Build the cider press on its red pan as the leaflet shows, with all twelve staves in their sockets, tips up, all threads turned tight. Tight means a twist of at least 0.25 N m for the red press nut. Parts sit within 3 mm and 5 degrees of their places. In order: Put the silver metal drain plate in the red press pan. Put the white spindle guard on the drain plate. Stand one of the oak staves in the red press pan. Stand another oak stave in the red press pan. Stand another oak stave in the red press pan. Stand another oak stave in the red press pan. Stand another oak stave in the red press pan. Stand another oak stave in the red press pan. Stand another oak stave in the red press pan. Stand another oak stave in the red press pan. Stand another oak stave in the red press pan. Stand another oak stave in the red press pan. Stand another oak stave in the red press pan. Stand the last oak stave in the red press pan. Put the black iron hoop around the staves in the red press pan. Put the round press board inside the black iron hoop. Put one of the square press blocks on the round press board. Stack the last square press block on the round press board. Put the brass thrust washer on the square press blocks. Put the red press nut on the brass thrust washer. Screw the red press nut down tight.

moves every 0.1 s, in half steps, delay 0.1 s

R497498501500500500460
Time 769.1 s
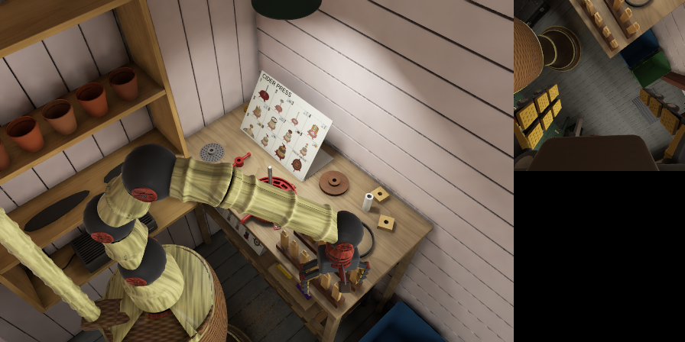C553 R537768358501600500600499509132e442656368

R493500508500498500460
R485504522502498501460
R471512545501494503500
R456522572503490505460
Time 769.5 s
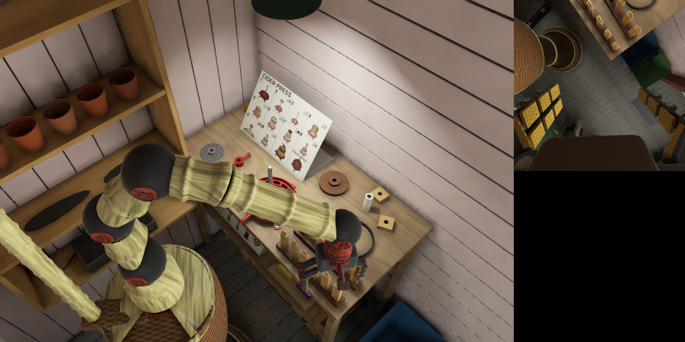C553 R535769360500600500599500510126e441656369

R443530593505486506460
R435534605506486508460
R434534611506486508460
R434534611506484506460
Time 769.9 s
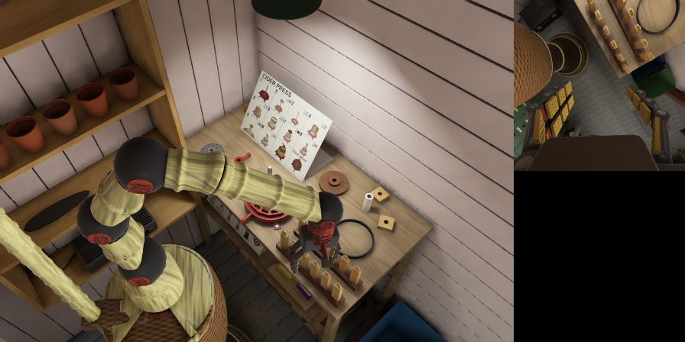C553 R525776380496600502598504520091e437656372

R434536611506484506467
R432538609508484509500
R434536611508484509500
R434536609508484507500
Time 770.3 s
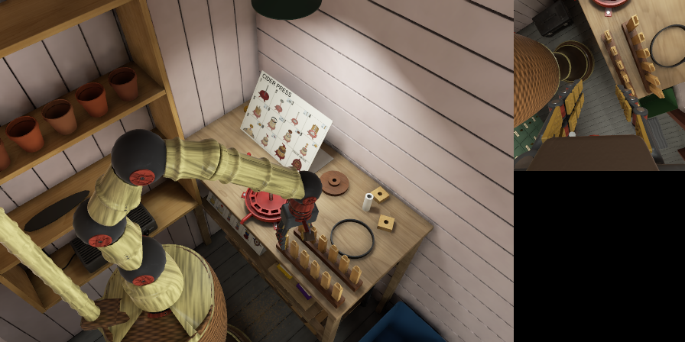C553 R512783403491599505595507531055e435656377

R434536611510486507500
R434536609510486507500
R434536609510484507500
R434536609510484507500
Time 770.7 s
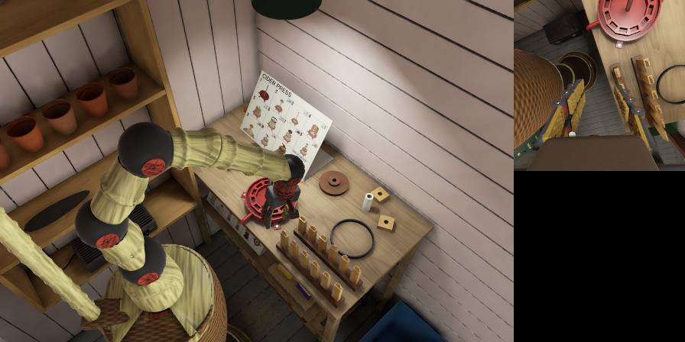C553 R500791426486599508591510541054e436658384

R434536609510486507500
R436536610511486506500
R434538609511484506500
R434536609511484506500
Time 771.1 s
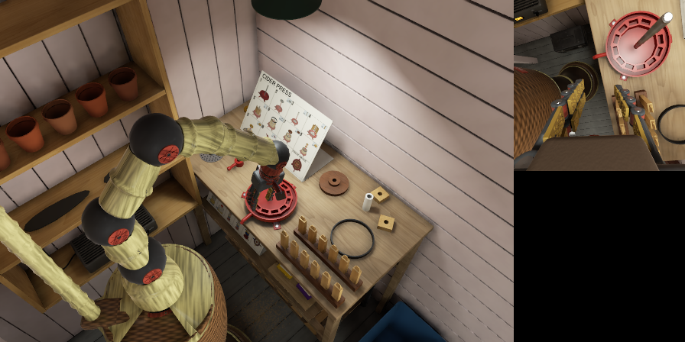C553 R488800449481598511585511551054e439661393

R434536609511486506500
R434536609513486506500
R434536609513486506500
R436536610513486506500
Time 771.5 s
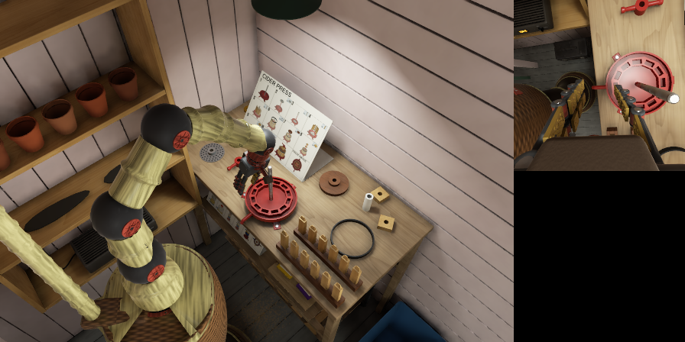C553 R475808472476596514579511560054e442667405

R436536610511486506500
R436536610511486506500
R436536612513486506500
R434536611513486506500
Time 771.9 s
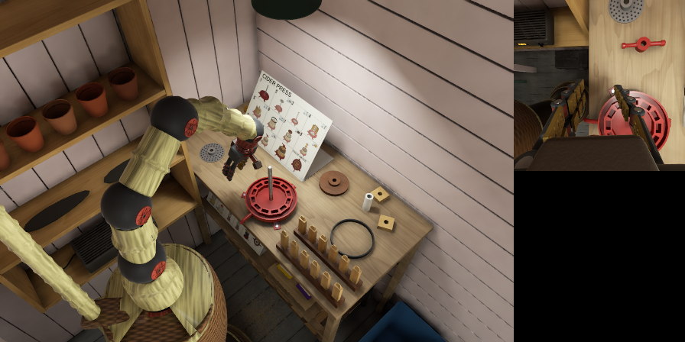C553 R463816495471594516572510569054e443674420

R434536609513486506500
R436534610513486504500
R436534610515486505500
R436534612515486505500
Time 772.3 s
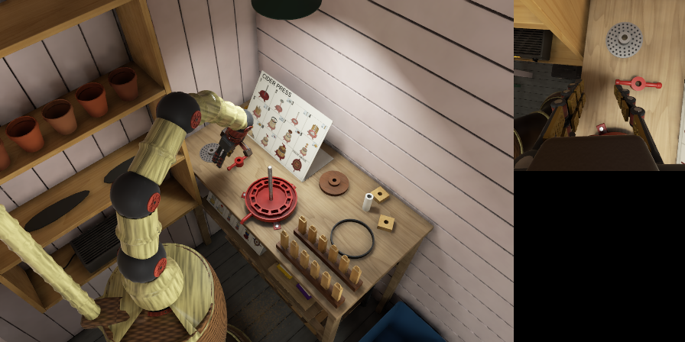C553 R450823518466592520564507576054e441685435

R436536612513488504500
R436536612513488504500
R441544601513488504500
R450554587511490504500
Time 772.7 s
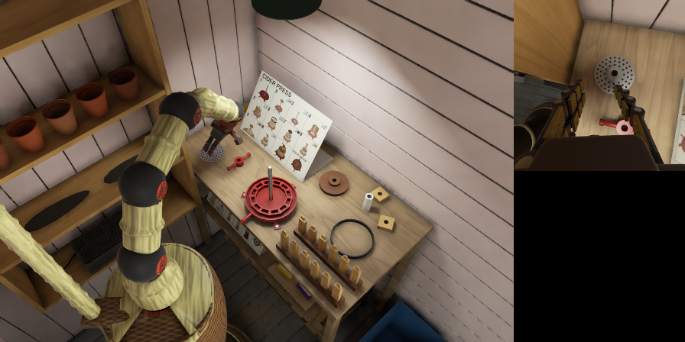C553 R438831541461589523556503583054e438698449

R465560558510494503500
R480556531
R494540511
R500522500504500499500
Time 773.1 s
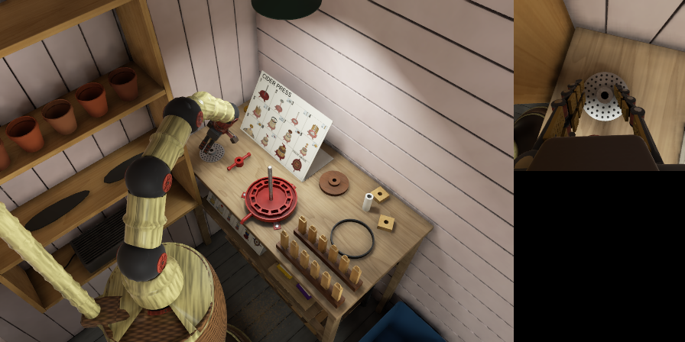C553 R431844552459588524553501585054e437711459

R501508498
R499502497502500501500
hold
hold
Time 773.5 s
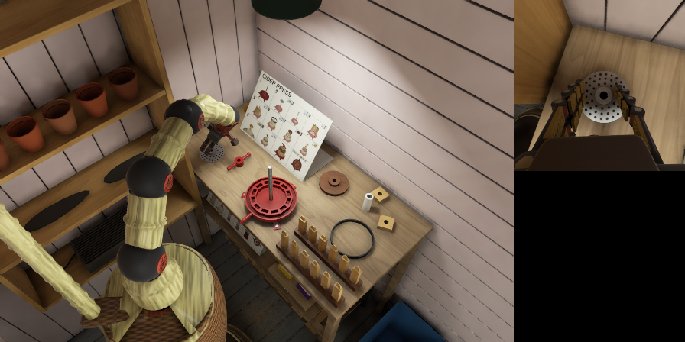C553 R432846552459587525552500585054e437714460

hold
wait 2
R497494495
R497492495
R497492495
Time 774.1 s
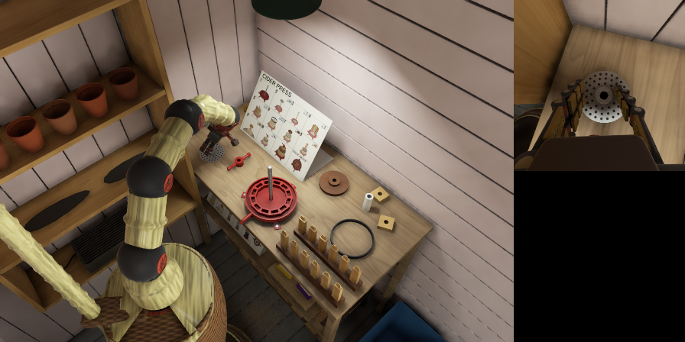C553 R432846552459587525553500585054e437714460

hold
hold
R501508503
R506520508
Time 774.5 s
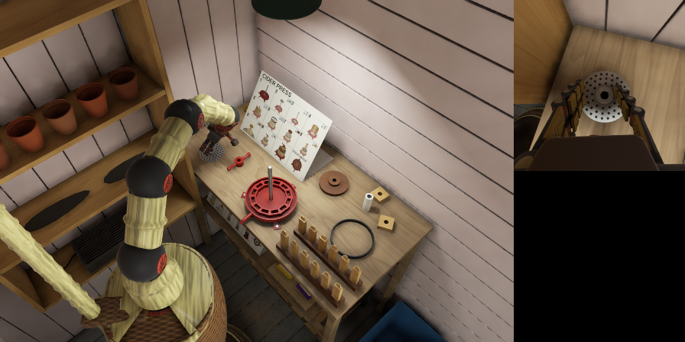C553 R432846552459587526553500585054e437714460

R506532506
R503530503
R500518500
R499502497
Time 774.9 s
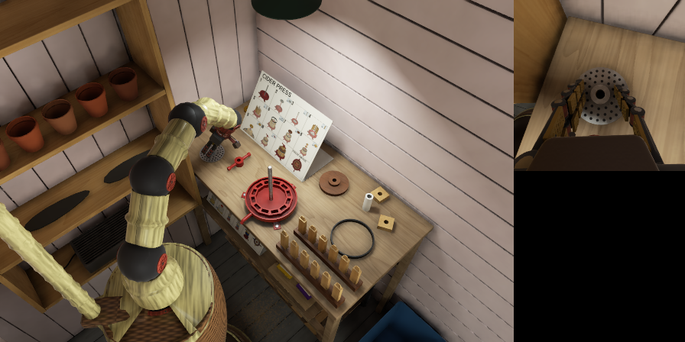C553 R433852553459587525552500585054e438719462

hold
R499494496501500498460
R499496497500500500460
R498496499500500500460
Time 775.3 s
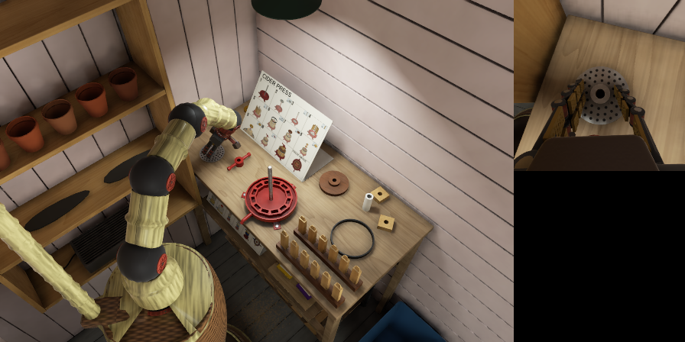C553 R433852553459588525552500585054e438719462

R499498497
hold
R497496495500500500460
R499496497500500500460
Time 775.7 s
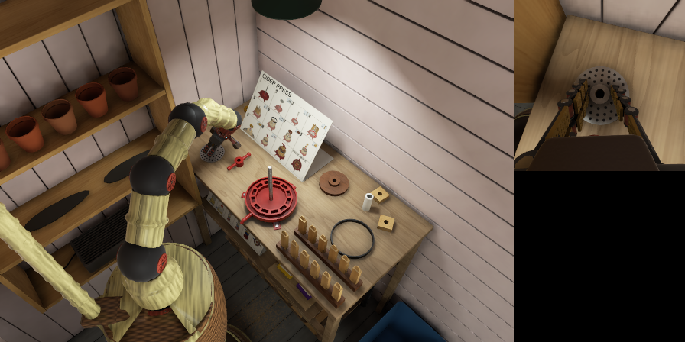C553 R433852553459588525552500585037e438720462

R499496497
hold
hold
hold
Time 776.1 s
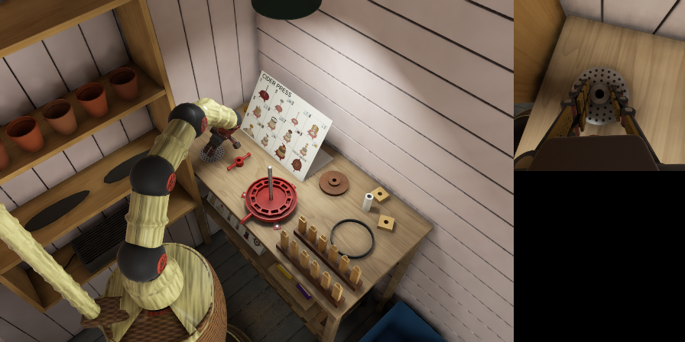C553 R433852553459588525552500585035e438720462

hold
R497478497
R499456497
R501418496
R506390489
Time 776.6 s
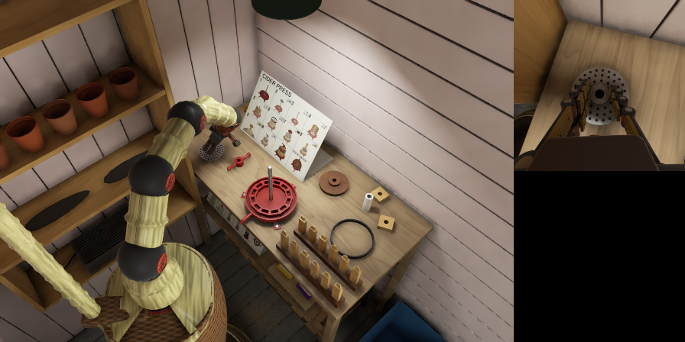C553 R433847553459588525553500585034e438717461

R520372475
R537376457
R558394436
R573412420
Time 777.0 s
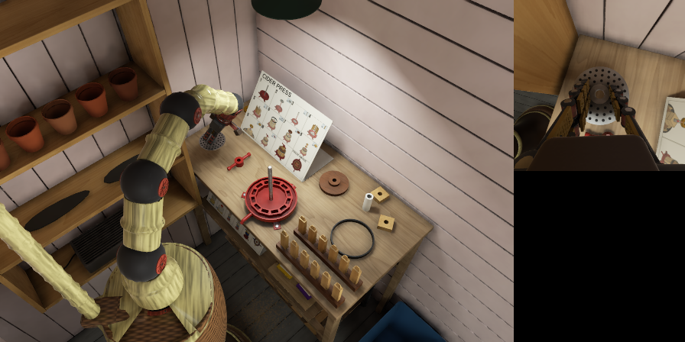C553 R438824547459588526553499585034e438701452

R585428409
R586436406498500499500
R586438406
R584438405498502499500
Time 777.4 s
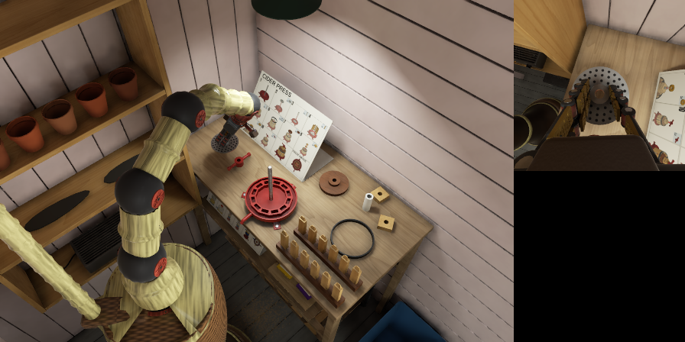C553 R455810529459587526553499585034e443688438

R586436406
R586438406
R586436406
R586438406
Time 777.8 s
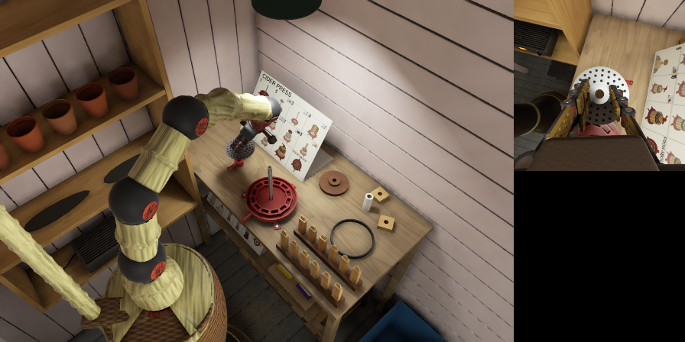C553 R472798510460588527554499584034e448679424

R586438406
R584442407499500502500
R577454415
R565472428
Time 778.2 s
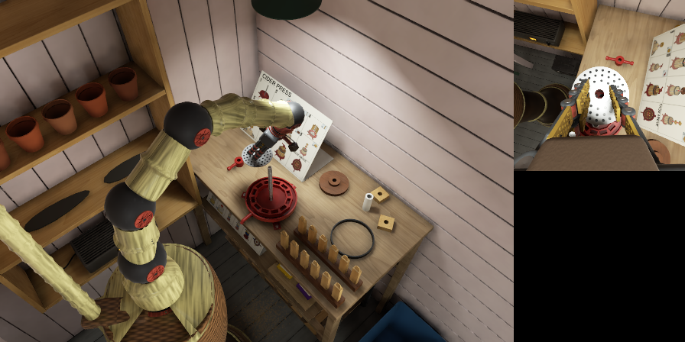C553 R489787491459587527554499584034e451673412

R543504451
R524528472
R508534488
R501520496
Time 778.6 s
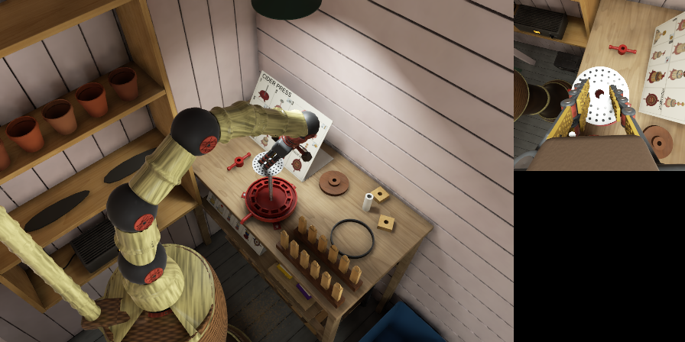C553 R497789482459587526554500584034e456673409

hold
hold
hold
hold
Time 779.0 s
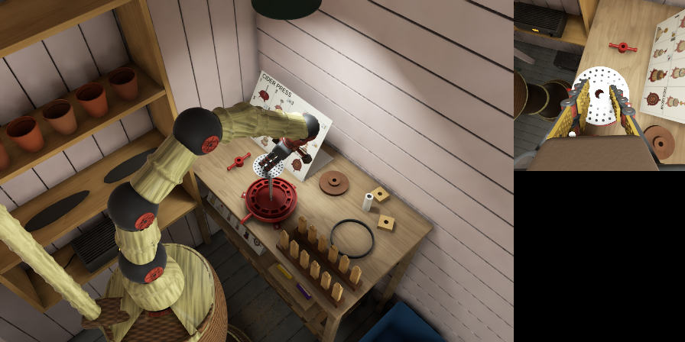C553 R497791482459587526554500584034e457674409

hold
hold
hold
R496496499
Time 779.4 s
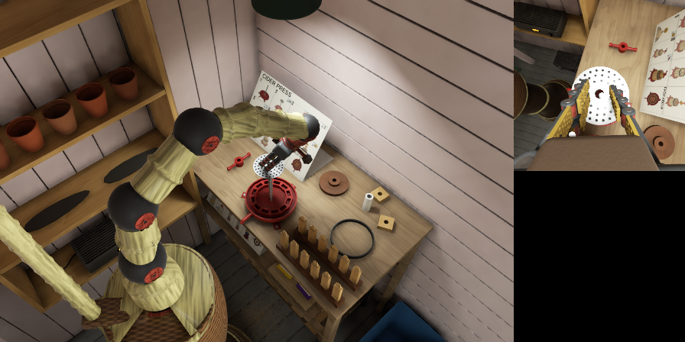C553 R497791482459587526554500584034e457674409

hold
hold
hold
R503498499
R506502502
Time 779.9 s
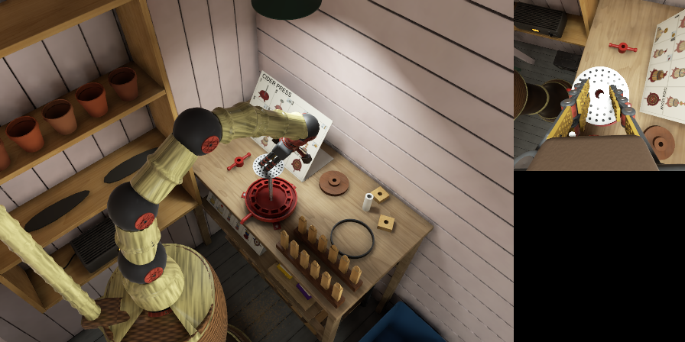C553 R497791483459587526554500584034e457674409

R504512501
R500522500
R497540497
R497554497
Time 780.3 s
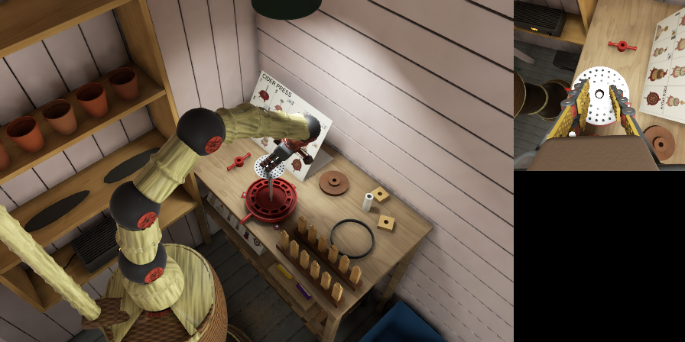C553 R498794483459587526554500584034e459676411

R499568497
R499574497501502498500
R499578497
R499578497
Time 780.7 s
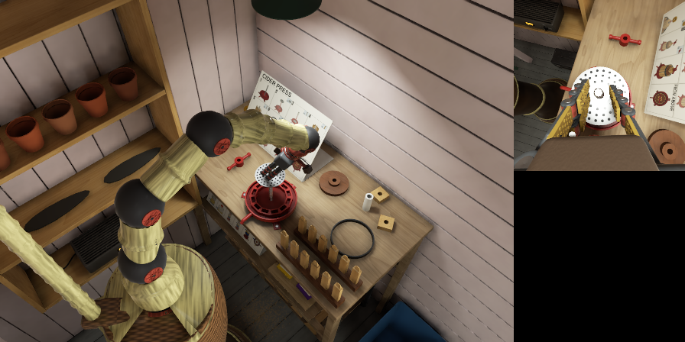C553 R498808483459587526554500584034e463682414

R499578497
R499578497
R499578497
R499576497
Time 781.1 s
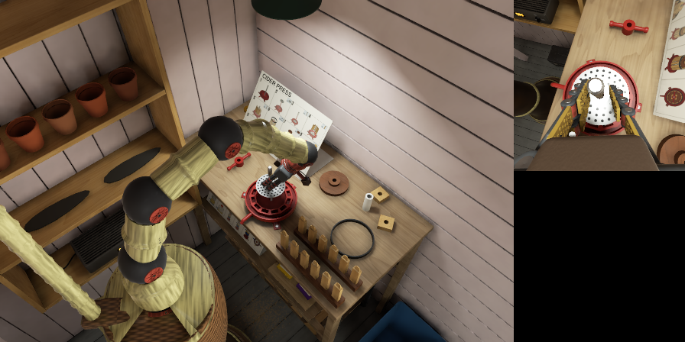C553 R498825483459587526554500584034e468691418

R499574497
R499568497
R499550497
R499532497501500498515
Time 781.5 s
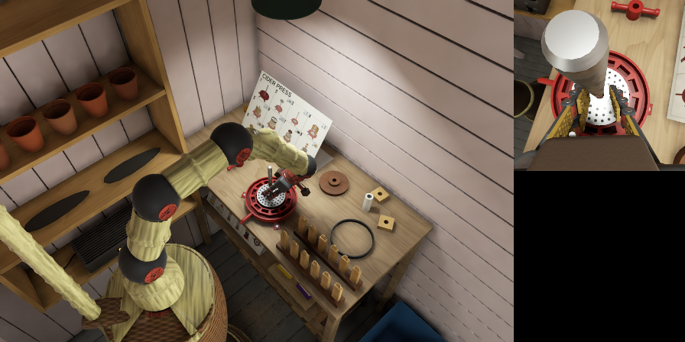C553 R498841483459587526554500584034e473701422

R499514497
hold
R499496497500500500500
R497496497
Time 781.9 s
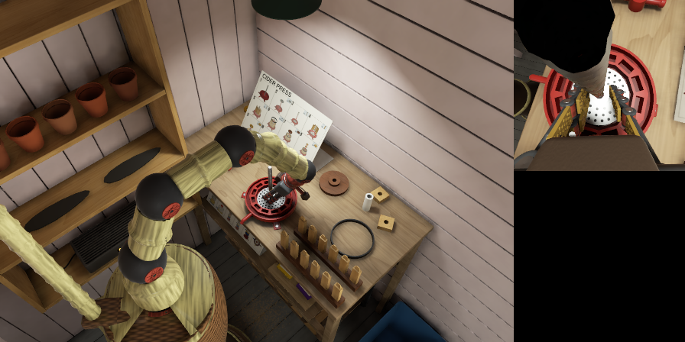C553 R499846484460588526554500584038e475704424

hold
hold
hold
R507484492
R517470485
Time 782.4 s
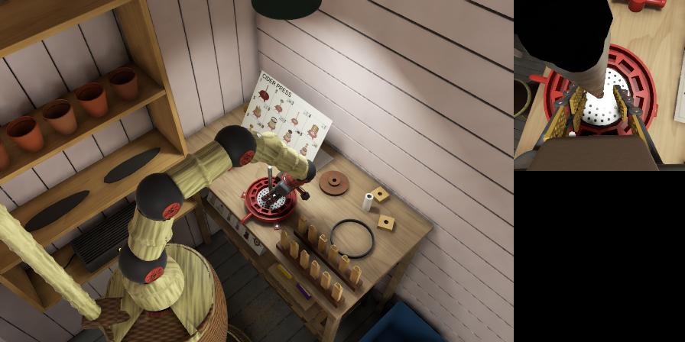C553 R498846483459588526554500584049e475704424

R535446475
R548428467
R567414460
R580416454497498497500
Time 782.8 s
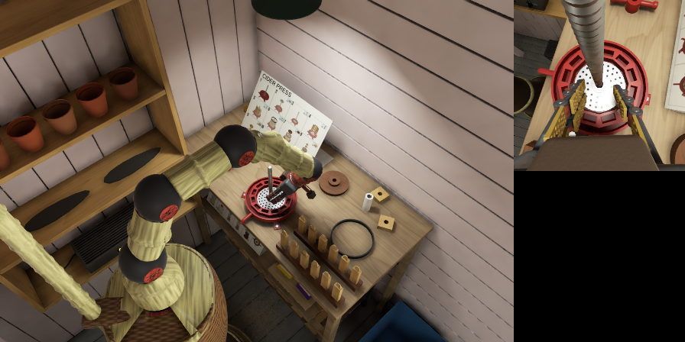C553 R505837479460588527554500584049e475699419

R595432452494498492500
R607452452492498487500
R616470452491498482500
R619478454490498480500
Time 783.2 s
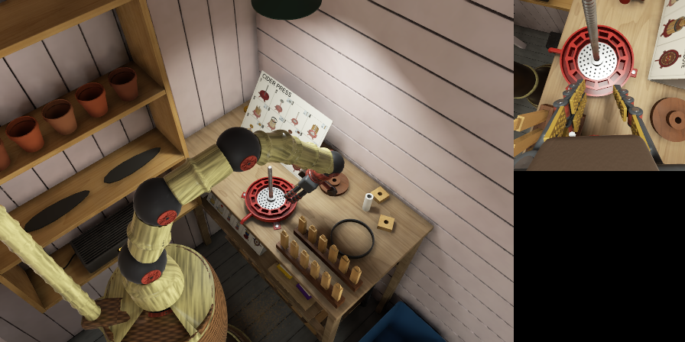C553 R523823470464590524554500584049e479694412

R621480463488498479500
R624480474488498479500
R626478493488500479500
R627480510486500477500
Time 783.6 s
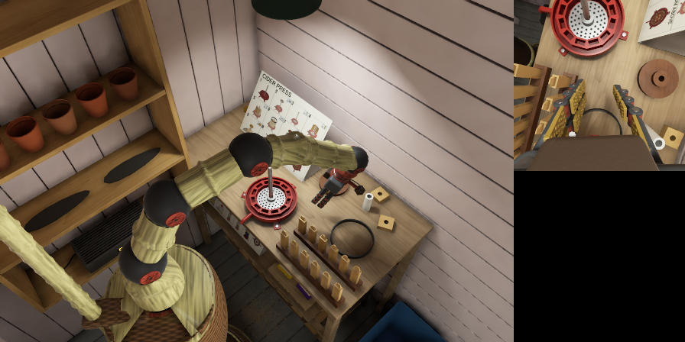C553 R548819462475596516552499585049e486697410

R623480528486498477500
R618482544488498477500
R612492550490498480500
R604508549490498480500
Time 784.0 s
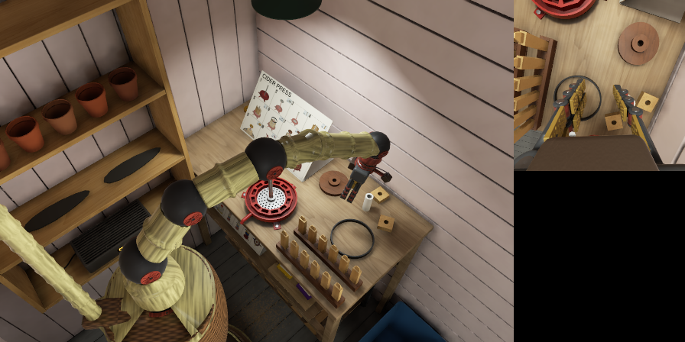C553 R574815466488599507552500586049e494709416

R580536538493498483500
R556560528496500486500
R529566513499500491500
R511554506
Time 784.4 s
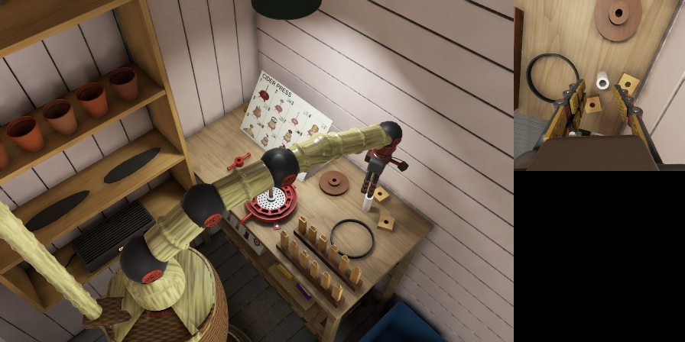C553 R592821474498600500551501586049e503729423

R500534500
R496520499
R494508498
hold
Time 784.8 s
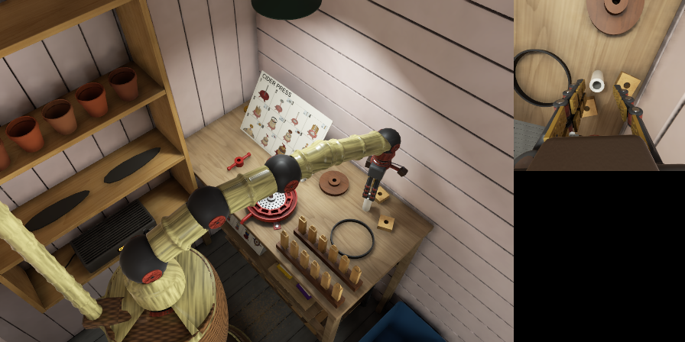C553 R594830475500600500551500586049e504736424

hold
R497496497
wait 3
R495494494
hold
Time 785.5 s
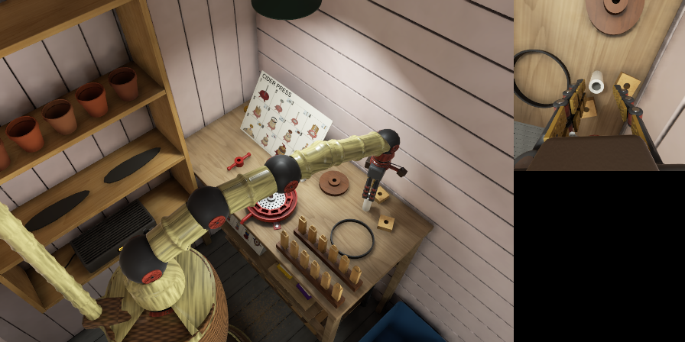C553 R594831475500600500551500586049e504736425

R495494494
hold
R495496496
hold
R495502496
R492516491
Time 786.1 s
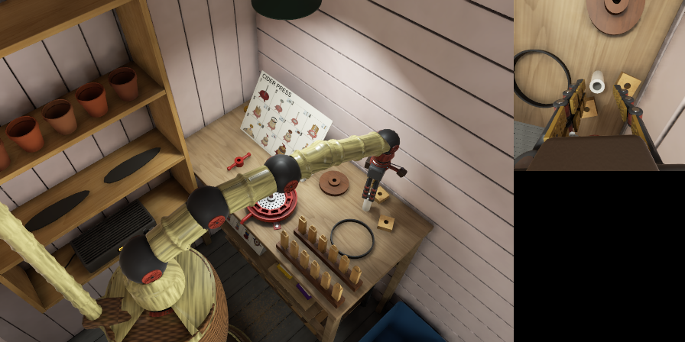C553 R593830475500600500551500586049e504736424

R491530489498500499460
R492536491498500499460
R495528496500500500460
R495514496
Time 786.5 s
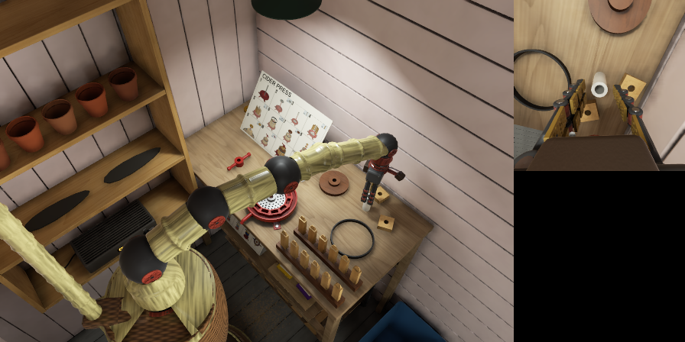C553 R593836474500600499551501586049e504738425

hold
R495494494501500498460
R495494496501500498462
Re505530504
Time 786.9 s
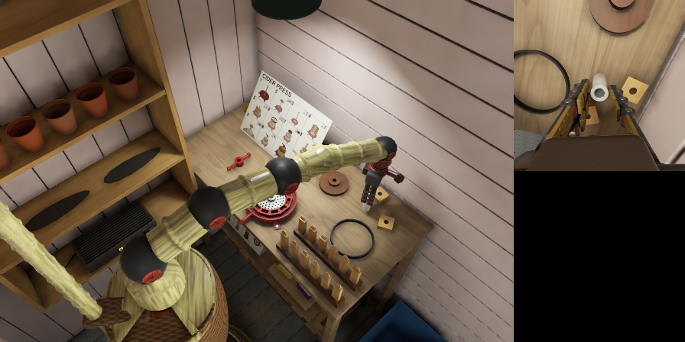C553 R593838474500600500551500586030e504738424

hold
hold
hold
hold
